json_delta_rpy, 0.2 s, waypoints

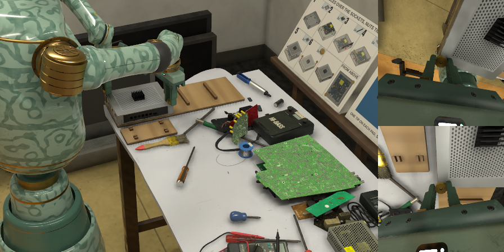R 488 111 61, 0 0 -100, -15 99 0, 24. L 315 271 61, 1 -1 -100, 10 -99 1, 24. Base. Camera -200 -1526 1159, 35 75 -56, 91 -42 0

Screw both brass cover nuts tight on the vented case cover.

{"right": {"position": {"x": 0.4, "y": 0.0, "z": -0.5}, "rotation": {"roll": 0.0, "pitch": 0.0, "yaw": -28.5}, "grip": 0.00}, "left": {"position": {"x": 0.5, "y": 0.0, "z": -0.4}, "rotation": {"roll": 0.0, "pitch": 0.0, "yaw": -28.0}, "grip": 0.00}, "base": {"forward": 0.0, "left": 0.2, "turn_left": 0.0}}
